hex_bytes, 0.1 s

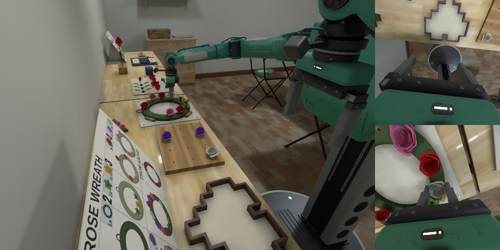R -92 471 1153, 0 100 1, 3 -1 100, 39. L 237 194 340, 0 100 0, -22 0 98, 110. Camera 520, 0 51 86, 100 -1 0

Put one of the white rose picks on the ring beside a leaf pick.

7F68008037F47F38018158007FF800800800800000
